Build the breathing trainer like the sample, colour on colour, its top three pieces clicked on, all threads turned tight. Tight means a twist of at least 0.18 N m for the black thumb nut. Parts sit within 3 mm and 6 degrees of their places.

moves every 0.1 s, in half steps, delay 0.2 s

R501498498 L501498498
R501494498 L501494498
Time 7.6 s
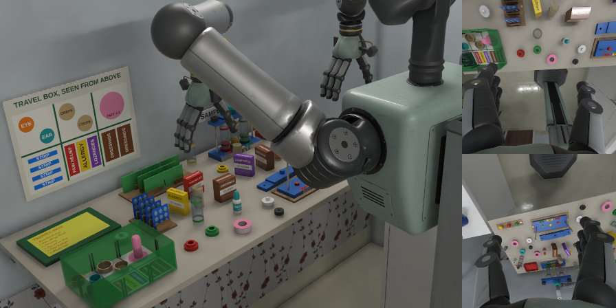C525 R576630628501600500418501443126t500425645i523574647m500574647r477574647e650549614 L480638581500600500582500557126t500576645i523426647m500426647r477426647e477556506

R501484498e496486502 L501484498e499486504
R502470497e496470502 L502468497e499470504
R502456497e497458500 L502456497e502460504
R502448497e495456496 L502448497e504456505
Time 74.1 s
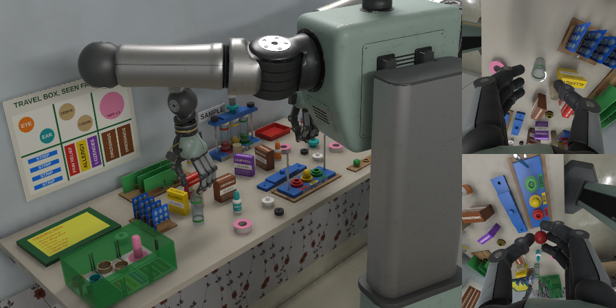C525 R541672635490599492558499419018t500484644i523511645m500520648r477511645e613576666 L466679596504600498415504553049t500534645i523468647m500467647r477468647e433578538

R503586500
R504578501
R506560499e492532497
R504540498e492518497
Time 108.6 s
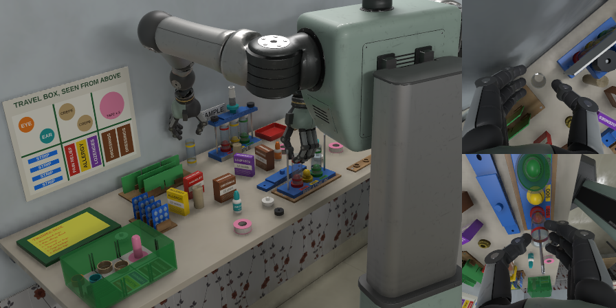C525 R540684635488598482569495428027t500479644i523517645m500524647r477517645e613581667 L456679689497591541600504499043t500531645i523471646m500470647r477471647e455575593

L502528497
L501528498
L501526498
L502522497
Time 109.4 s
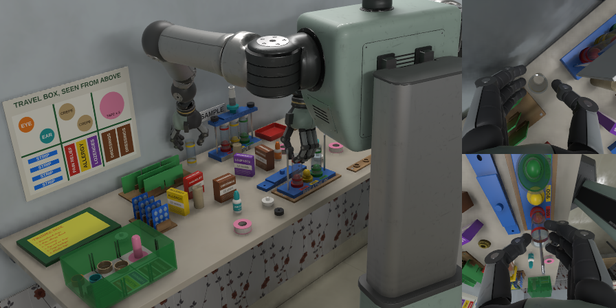C525 R540684635488598482569495428027t500479644i523517645m500524647r477517645e613581667 L456689689497591541600504499043t500531645i523471646m500470647r477471647e457582595

Rt500503499m500495499 L501498498t500496499i500503500m500503500r500504500
Rt500501500m500499500 Lt500492499i500506500m500507500r500507500
Rt500499500i500501500m500501500r500501500 Lt500489500i500509500m500510500r500510500
Rt500499500 Lt500495500i500504500m500505500r500505500
Rt500498500i500502500m500501500r500502500 Lt500495500i500504500m500505500r500505500
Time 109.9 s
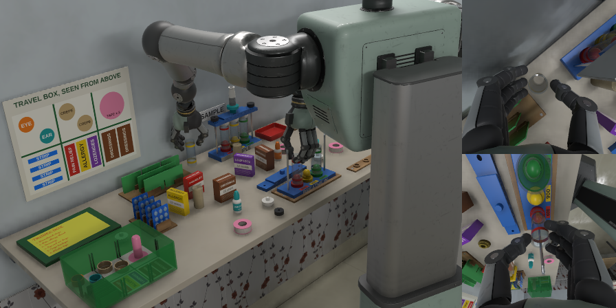C525 R540684636488598482569495428030t500478645i523517645m500526647r477517645e613581667 L456689689497591541600504499029t500524645i523477646m500477647r477478647e457582595

Ri500502500m500501500r500502500 Lt500501500i500504501m500500499r500503500
Rt500494500i500506500m500505500r500506500 Lt500496499i500501500m500503499r500502499
Rt500491500i500510501m500508500r500510501 Lt500492498i500502499m500505499r500502499
Rt500491500i500511501r500511501 Lt500489497i500502499m500506499r500503499
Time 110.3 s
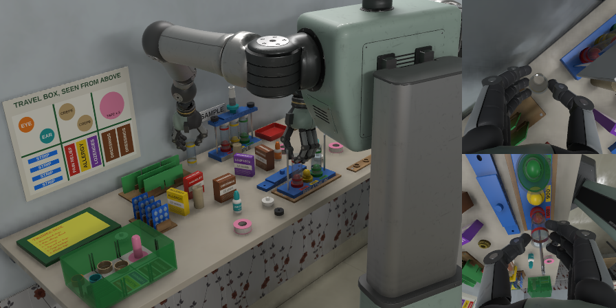C525 R540684636488598482569495428033t500476645i523520645m500527647r477520645e613581667 L456689689497591541600504499029t500523645i523480647m500476647r477481647e457582595

Ri500508501m500503500r500508501 Lt500491497i500502499m500507498
Rm500499500 Lt500492497i500503499m500510497r500503499
Lm500511497r500503499
R501496498 Lt500493498
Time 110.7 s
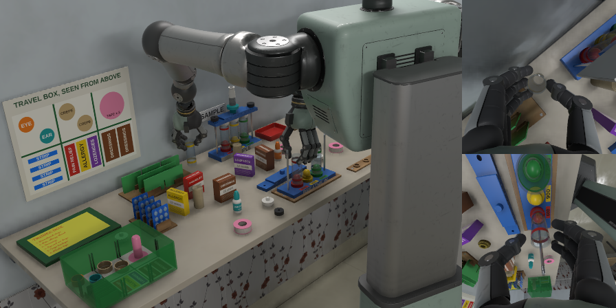C525 R540684635488598482569495428047t500468645i523530646m500533647r477530646e613581667 L456689689497591541600504499027t500519644i523482645m500475647r477484646e457582595

R501494498r500501500
R504482501i500501500 L502486497
R508462503 L502464497
R523446519503500500500 L501438498
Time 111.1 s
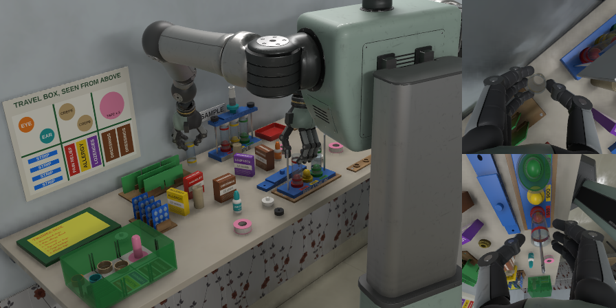C525 R540682636488598482569495428047t500467645i523531646m500531647r477531646e614580667 L456688689497591541600504499027t500519644i523483645m500475647r477486645e456581594

R546440546507500498500 L504416498
R565448567506500495500 L508406496500496500500
R576458580506500495500 L516404495500490500500
R579474582508500496500e568470495 L541420481497474500500
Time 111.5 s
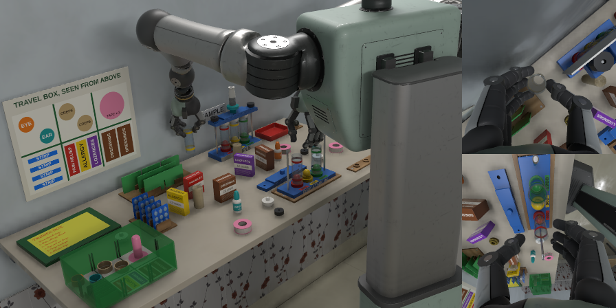C525 R549670645490598486569496427047t500467645i523531646m500531647r477531646e624571667 L456671688496591542600504500027t500519644i523483645m500475647r477486645e454571591

R579486585508500496500 L577444465498448499500
R579500585507500493500 L604468452500428500500
R579516585507500493500 L616486446500418500500
R576526582509500494500 L618496447499416502500
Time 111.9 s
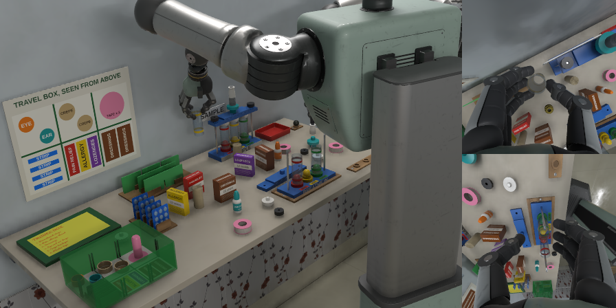C525 R566667664494599491568498427047t500467645i523531646m500531647r477531646e639567666 L471658681483591537594503535027t500519644i523483645m500475647r477486645e458562591

R576534582509500494500e534510495 L620500447497414500500e604500585
R571532576508500496500e525508496 L620500447498416499500e627478577
R565528570508500496500 L619498445500416500500e644464567
R555522557508500496500 L617498441499414502500e653466555
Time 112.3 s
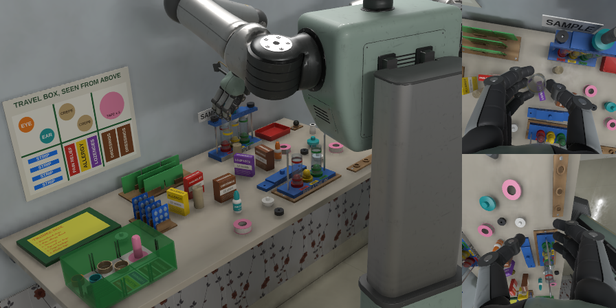C525 R583674682498600496569499427047t500467645i523531646m500531647r477531646e648569664 L495658670464591520555503584027t500519644i523483645m500475647r477486645e478559607

R538516540 L614498442498414499500e643476537
R524510525504500498500 L614498442498414499500e633486525
L610498444498414499500e613496515
L609504446498416499500e593510511
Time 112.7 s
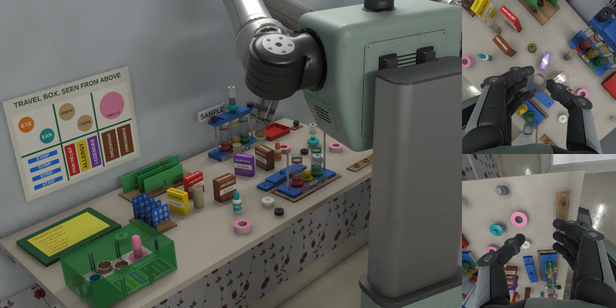C525 R593678693499600500569500427047t500467645i523531646m500531647r477531646e651570664 L521657657459591494493503600027t500519644i523483645m500475647r477486645e508552615

L605514448500418500500e570522509
R498498496 L589536453500432500500e545540513
L555562468500456497500e521556518
L527570483500476497500e510560517
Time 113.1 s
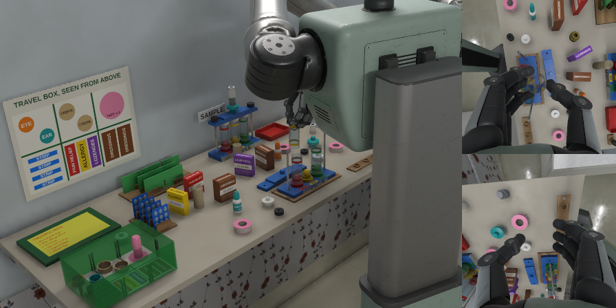C525 R593679693500600500569500427047t500467645i523531646m500531647r477531646e651571664 L543661646469591473439503579027t500519644i523483645m500475647r477486645e523556617

L509560491e508552513
L501538496t500494498m500512496
hold
hold
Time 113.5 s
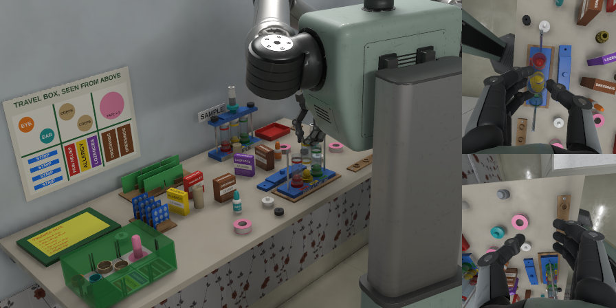C525 R592679693500600500569500427047t500467645i523531646m500531647r477531646e651570664 L547674644473591469431504572026t500519644i523483645m500475647r477486645e525566619

L498498496
hold
hold
hold
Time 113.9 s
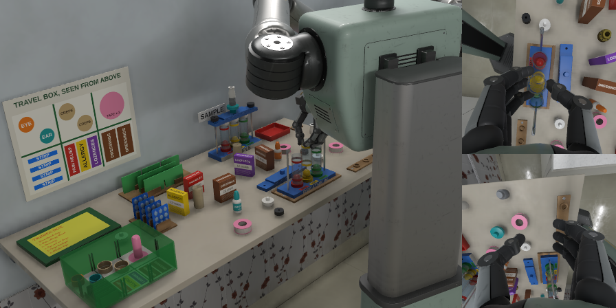C525 R593679693500600500569500427047t500467645i523531646m500531647r477531646e651570664 L547674644473591469431504572026t500520644i523483645m500476647r477486645e524566620

R495498496 L495500496
hold
hold
hold
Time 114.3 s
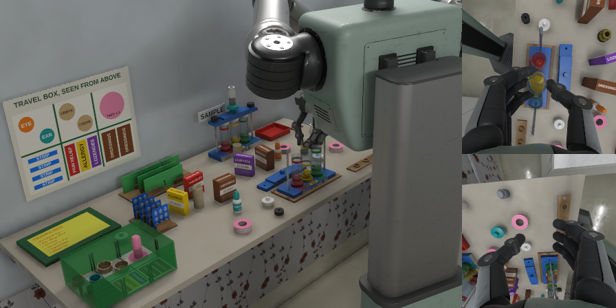C525 R592679693500600500569500427047t500467645i523531646m500531647r477531646e651570664 L547675644473591469431504572026t500520644i523483645m500476647r477486645e524567620

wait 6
L498500499500500497500
L496504502498500496500
L496508502498500496500
L498510499
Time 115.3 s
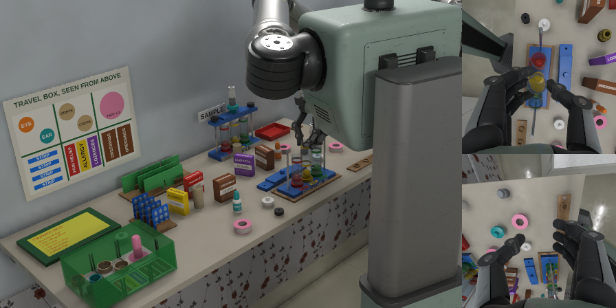C525 R592679693500600500569500427047t500467645i523531646m500531647r477531646e651570664 L547675644474591469431505572026t500520644i523483645m500476647r477486645e523567620

L498510496
L498510496
L500510497
L500510497
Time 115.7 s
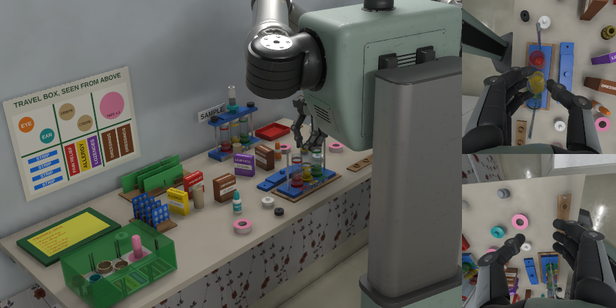C525 R592679693500600500569500427047t500467645i523531646m500531647r477531646e651570664 L546677645475591468431507572026t500520644i523483645m500476647r477486645e523569620

L500508497
L498504496
L498504496
L498504496
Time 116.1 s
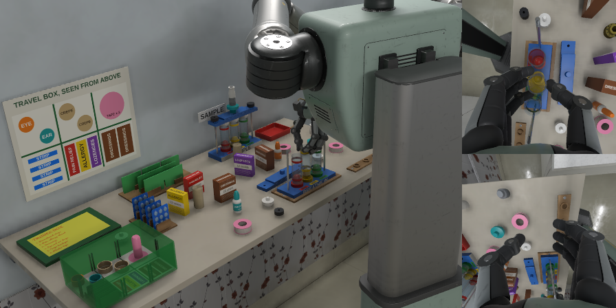C525 R592679693500600500569500427047t500467645i523531646m500531647r477531646e651570664 L546680645475592468431507572026t500520644i523483645m500476647r477486645e524571620

L499506494
L499506494
L500506497
L498498496
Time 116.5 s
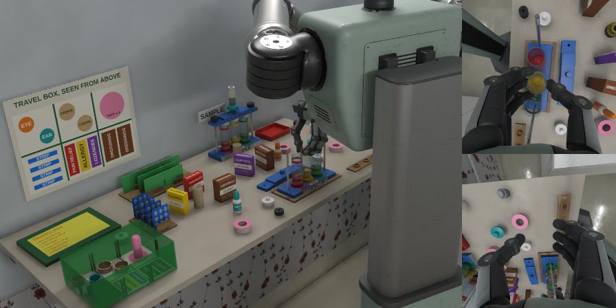C525 R592679693500600500569500427047t500467645i523531646m500531647r477531646e651570664 L546681645475592468431507572026t500520644i523483645m500476646r477486645e524571620

hold
hold
hold
hold
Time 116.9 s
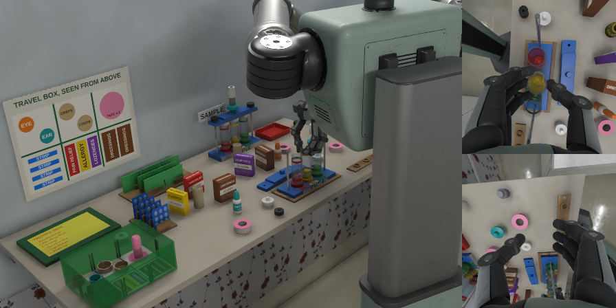C525 R592679693500600500569500427047t500467645i523531646m500531647r477531646e651570664 L546681645475592468431507572026t500520644i523483645m500476646r477486645e524571620

hold
hold
hold
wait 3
L500498497
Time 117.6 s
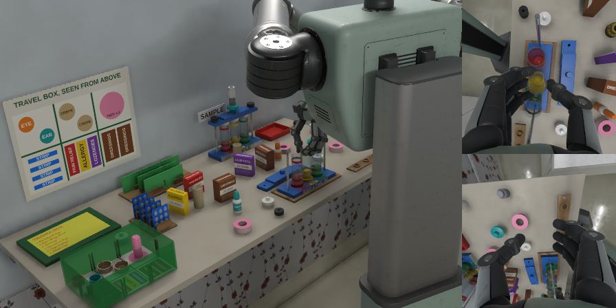C525 R592679693500600500569500427047t500467645i523531646m500531647r477531646e651570664 L546681645475592468431507572026t500520644i523483645m500476646r477486645e524571620

L500496497
L501496496
L506496495502500504500e512516501
L506498495501500508500e518528503
L504500495
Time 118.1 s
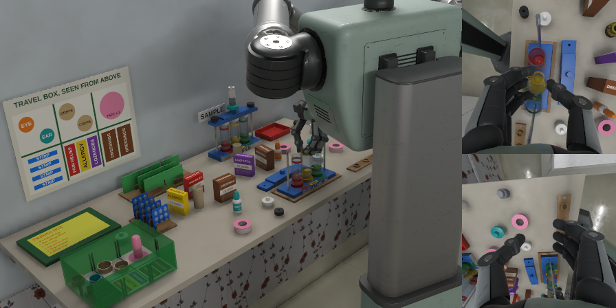C525 R592679693500600500569500427047t500467645i523531646m500531647r477531646e651571664 L547680645474591468431505572026t500520644i523483645m500476646r477486645e524572620

hold
L500504497
L500504497
L498506496
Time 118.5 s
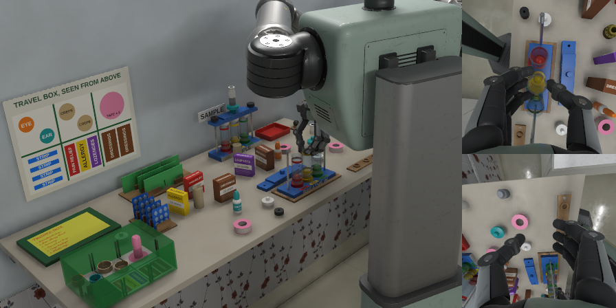C525 R592679693500600500569500427047t500467645i523531646m500531647r477531646e651570664 L548681644472591468431504572026t500520644i523483645m500476646r477486645e526575621

L498498496
hold
hold
hold
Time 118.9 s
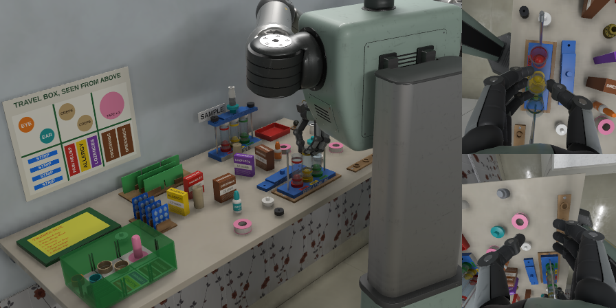C525 R592679693500600500569500427047t500467645i523531646m500531647r477531646e651570664 L548681645472591468431504572026t500520644i523483645m500476646r477486645e526575621

hold
hold
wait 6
L499496494
hold
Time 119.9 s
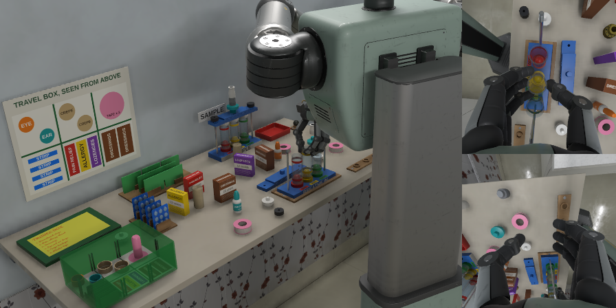C525 R592679693500600500569500427047t500467645i523531646m500531647r477531646e651570664 L548681645472591468431504572026t500520644i523483645m500476646r477486645e526575621

L500496497
hold
L501498496
L501500496
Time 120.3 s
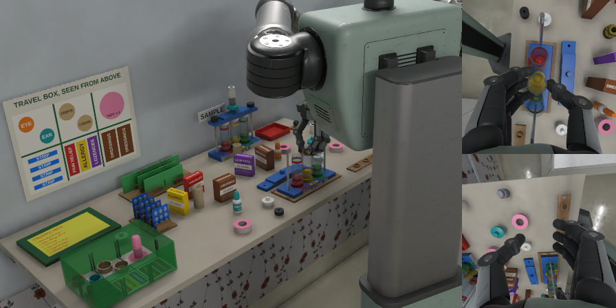C525 R592679693500600500569500427047t500467645i523531646m500531647r477531646e651570664 L548680644472591468431504572026t500520644i523483645m500476646r477486645e526574621

L500504497
L498506496
L498506496
L498498496
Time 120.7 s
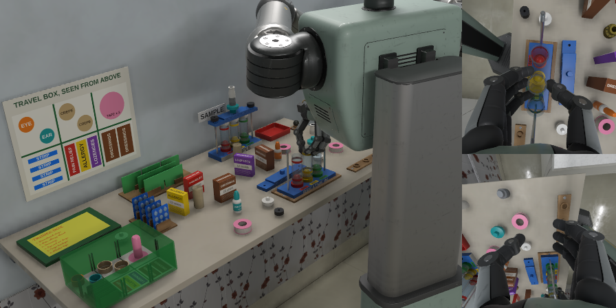C525 R592679693500600500569500427047t500467645i523531646m500531647r477531646e651570664 L548681644472591468431504572026t500520644i523483645m500476646r477486645e526575621

hold
hold
hold
hold
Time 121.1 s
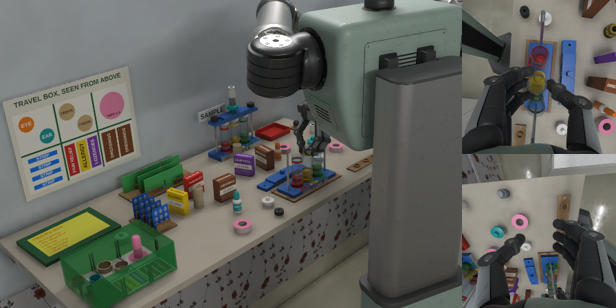C525 R592679693500600500569500427047t500467645i523531646m500531647r477531646e650570664 L548681644472591468431504572026t500520644i523483645m500476646r477486645e526575621

hold
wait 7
L498496496
L501494496
L501496496
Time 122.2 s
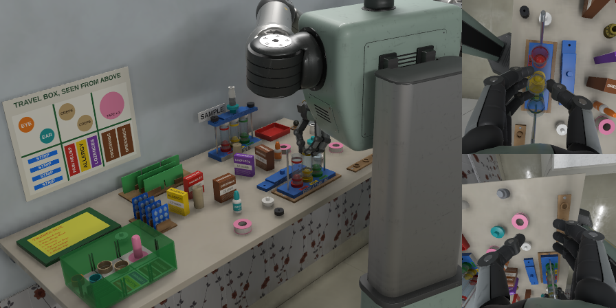C525 R592679693500600500569500427047t500467645i523531646m500531647r477531646e651570664 L548681644472591468431504572027t500520644i523483645m500476646r477486645e526575621

L501498496
L499500494
L499502494
L500504497
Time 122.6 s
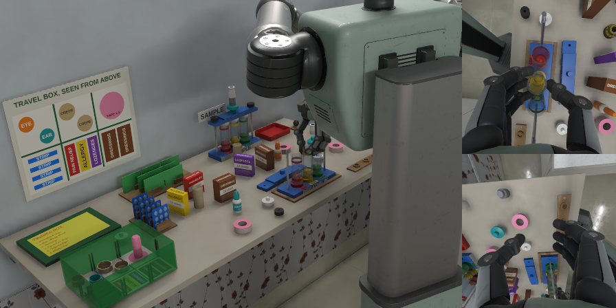C525 R592679693500600500569500427047t500467645i523531646m500531647r477531646e651570664 L548681644472591468431504572027t500520644i523483645m500476646r477486645e526575621

L500506497
L498506496e502516501
L498498496e503502500
Le503496500
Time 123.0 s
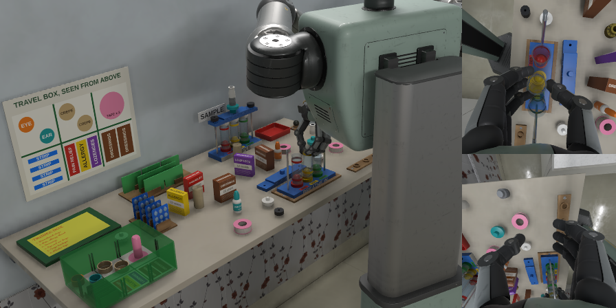C525 R592679693500600500569500427047t500467645i523531646m500531647r477531646e651570664 L549681644472591468431504572026t500520644i523483645m500475646r477486645e526576621

hold
hold
hold
hold
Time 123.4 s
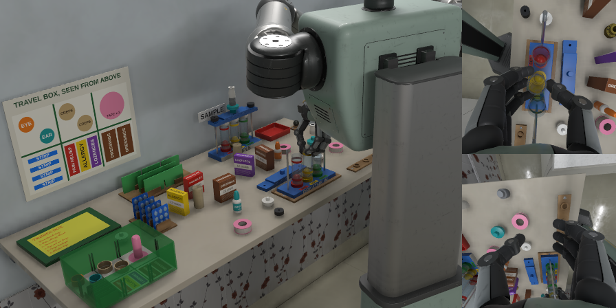C525 R592679693500600500569500427047t500467645i523531646m500531647r477531646e651570664 L548681644472591468431504572026t500520644i523483645m500475646r477486645e526575621

L498496496
L497494498
L496496499
L494498498
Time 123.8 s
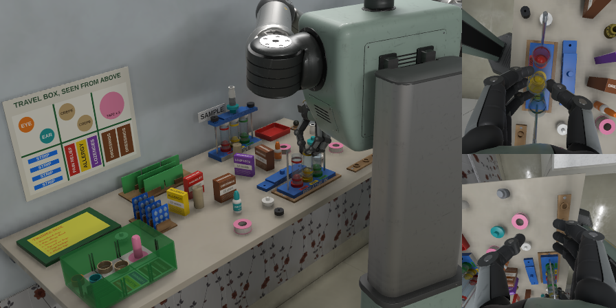C525 R592679693500600500569500427047t500467645i523531646m500531647r477531646e651570664 L548680644472591468431504572027t500520644i523483645m500476646r477486645e526575621

L495498496
hold
hold
hold
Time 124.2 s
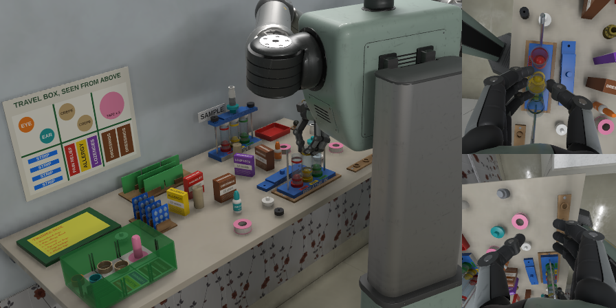C525 R592679693500600500569500427047t500467645i523531646m500531647r477531646e651570664 L548680644472591468431504572027t500520644i523483645m500476646r477486645e525574621

hold
hold
hold
L499498494
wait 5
L496498495
hold
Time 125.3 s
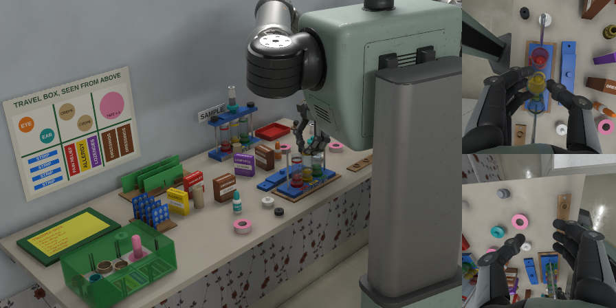C525 R592679693500600500569500427047t500467645i523531646m500531647r477531646e651570664 L548680644472591468431504572027t500520644i523483645m500476646r477486645e525574621

L496498495
L498500496
L498504496
L498506496
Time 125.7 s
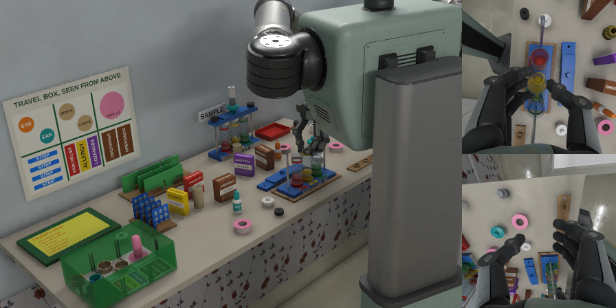C525 R592679693500600500569500427047t500467645i523531646m500531647r477531646e651570664 L547681644472591468431504572027t500520644i523483645m500476646r477486645e525574621

L500506497
L500504497
L498504496
L498504496
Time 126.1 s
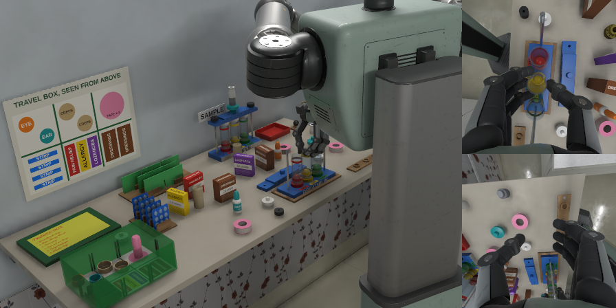C525 R592679693500600500569500427047t500467645i523531646m500531647r477531646e651570664 L547682644472591468431504572027t500520644i523483645m500476646r477486645e525575621

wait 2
Lt500495499m500510498
L501498496t500498499m500504499
Lt500501500m500499500
L498498496i500499500r500499500
